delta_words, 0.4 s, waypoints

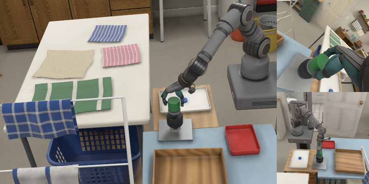R 48 1061 1338, 1 100 -2, -95 2 31, 59, tips 12 4 105, 18 75 105, 3 75 106. Base. Camera 1221, -6 59 80, 100 10 0

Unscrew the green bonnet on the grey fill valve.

R right 1 down 1 tipaway 1 cw 53 open 1t500500500i500501500m500500500 B500500500
